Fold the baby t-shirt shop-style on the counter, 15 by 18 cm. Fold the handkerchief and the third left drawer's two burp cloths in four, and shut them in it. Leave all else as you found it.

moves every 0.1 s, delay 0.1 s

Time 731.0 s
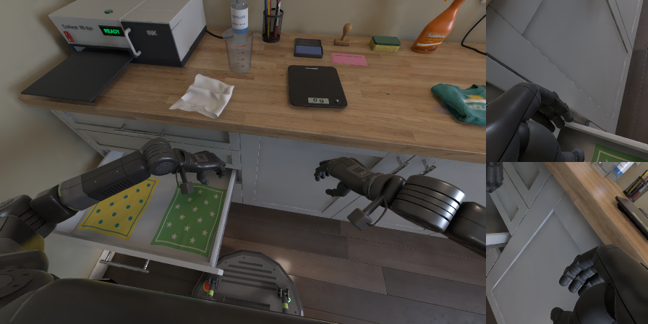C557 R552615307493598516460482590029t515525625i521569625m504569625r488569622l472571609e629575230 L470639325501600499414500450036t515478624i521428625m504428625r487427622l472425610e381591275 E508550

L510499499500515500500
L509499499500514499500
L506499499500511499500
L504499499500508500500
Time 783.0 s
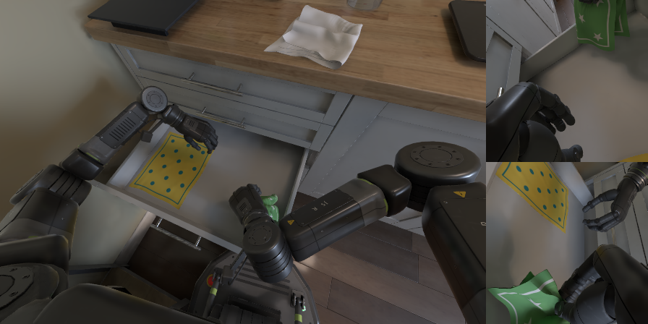C562 R494629283527591532429496570001t513534625i518550625m504551626r488548622l472549609e572575281 L453635336500600499403500524026t515474624i521433626m504433625r487432622l473430609e388587282 E514546

R505501489504489494500
R504501489504490495500e502501498
R503501490504490496500e505509494
R503501491503492497500e507511493
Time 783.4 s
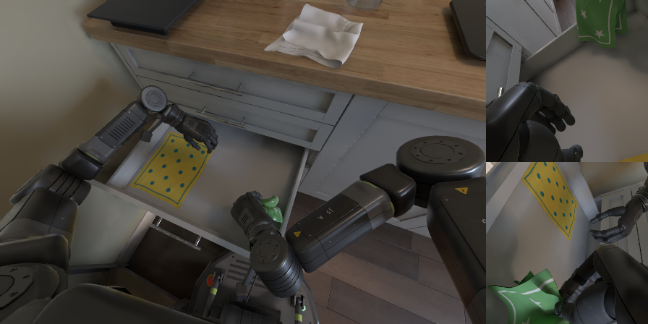C562 R496630279528587541419498558001t513535625i518550625m504551626r488548622l472549609e573576280 L453635337500600499403500524026t515474624i521433626m504433625r487432622l473430609e389587282 E514546

R503500494502495497500e505509495
R502499496501497498500
hold
hold
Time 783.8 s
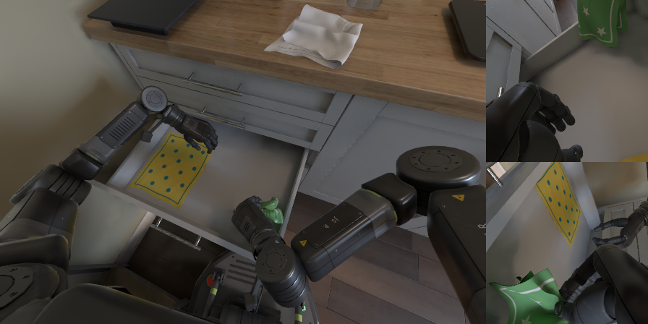C562 R496630278528585545415500553001t513535625i518550625m504551626r488548622l472549609e574578279 L453635337500600499403500524026t515474624i521433626m504433625r487432622l473430609e388587282 E514546

hold
hold
hold
hold
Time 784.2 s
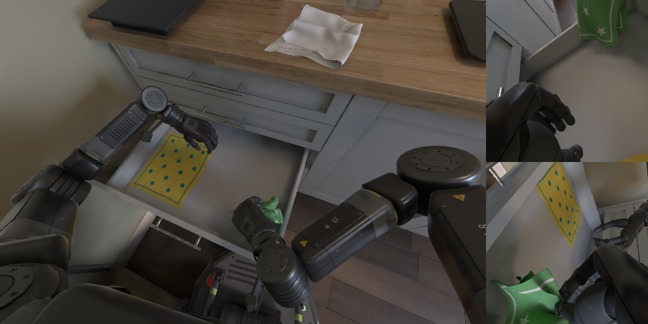C562 R497630277528585545415500553001t513535625i518550625m504551626r488548622l472549609e574578279 L453635337500600499403500524026t515474624i521433626m504433625r487432622l473430609e388587282 E514546

hold
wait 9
R499503500e502506497
R499508500e503513493
R498515501e505520489
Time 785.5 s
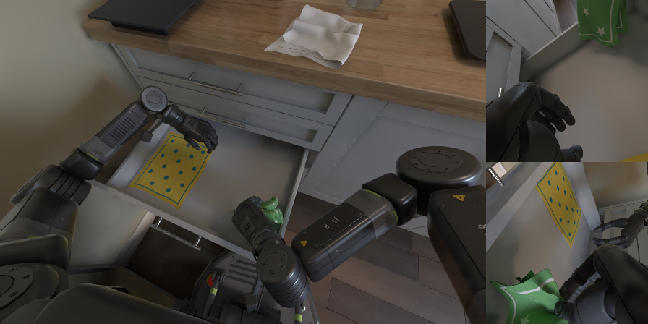C562 R496631278528585545415500553001t513535625i518550625m504551626r488548622l472549609e574580278 L453635337500600499403500524026t515474624i521433626m504433625r487432622l473430609e388587282 E514546

R498518504e507522485
R501515511499500501500e514516485
R505510519498500502500
R509506525497500503500
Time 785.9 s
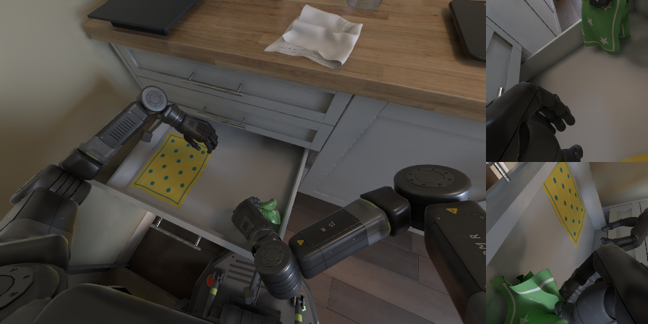C562 R496638281527585544415500553001t513535625i518550625m504551626r488548622l472549609e579586272 L453635337500600499403500524026t515474624i521433626m504433625r487432622l473430609e389587282 E514546

R510503527496500503500
R511501526495500503500
R511500526493500504500
R512500526492500505500e520481498
